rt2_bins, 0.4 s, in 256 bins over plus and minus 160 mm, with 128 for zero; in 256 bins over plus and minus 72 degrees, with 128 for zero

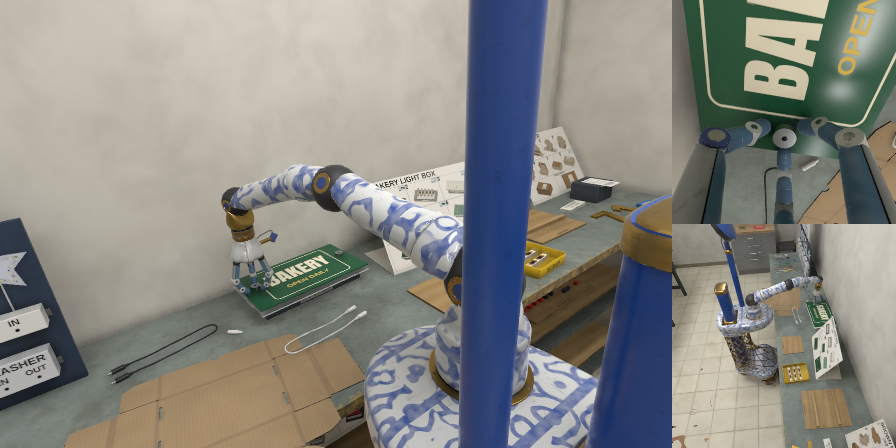R 679 168 74, 1 -1 -100, -95 30 -1, 36, tips 0 -26 147, 23 13 146, -23 13 146. Base. Camera -248 418 594, 81 -47 -36, -53 -84 -10

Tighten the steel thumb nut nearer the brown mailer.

0 128 128 128 128 128 128 207 128 132 128 124 127 128 131 126 128 128 128 128
